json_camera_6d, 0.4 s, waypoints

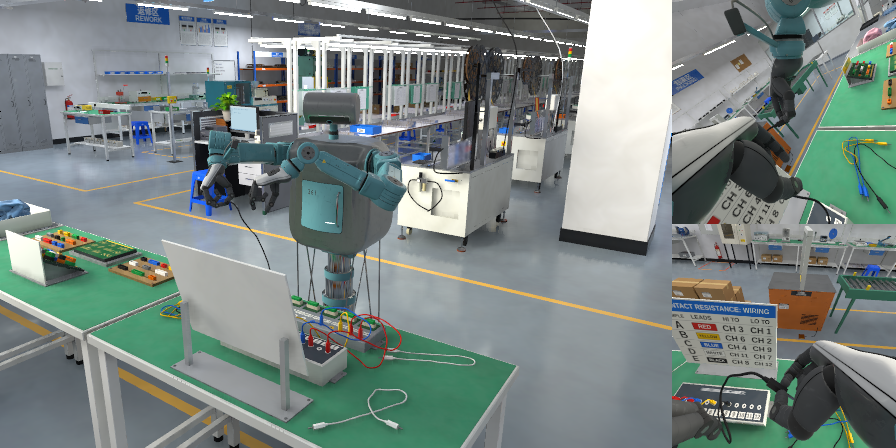R -341 -55 1649, 53 85 -1, -74 46 -49, 0, tips 17 35 107, 19 56 108, 6 45 63. L -233 -53 1654, -24 92 31, 92 11 38, 15, tips 15 -26 125, 16 -68 125, 6 -43 74. Base. Camera 832, 1 -96 -28
{"right": {"position": [-0.341, -0.055, 1.649], "rotation": [0.409, -0.269, -0.872, -0.741, 0.460, -0.489], "gripper": 0.000, "thumb": [0.017, 0.035, 0.107], "index": [0.019, 0.056, 0.108], "middle": [0.006, 0.045, 0.063]}, "left": {"position": [-0.233, -0.053, 1.654], "rotation": [-0.311, -0.379, 0.871, 0.919, 0.114, 0.378], "gripper": 0.015, "thumb": [0.015, -0.026, 0.125], "index": [0.016, -0.068, 0.125], "middle": [0.006, -0.043, 0.074]}, "base": [0.000, 0.000, 0.000]}

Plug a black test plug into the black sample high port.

{"right": {"position": [-0.341, -0.055, 1.649], "rotation": [0.409, -0.269, -0.872, -0.741, 0.461, -0.489], "gripper": 0.000, "thumb": [0.019, 0.053, 0.096], "index": [0.023, 0.038, 0.094], "middle": [0.006, 0.045, 0.063]}, "left": {"position": [-0.294, -0.109, 1.617], "rotation": [-0.215, -0.673, 0.708, 0.887, 0.168, 0.429], "gripper": 0.014, "thumb": [0.015, -0.026, 0.125], "index": [0.015, -0.068, 0.125], "middle": [0.006, -0.043, 0.074]}, "base": [0.000, 0.000, 0.000]}
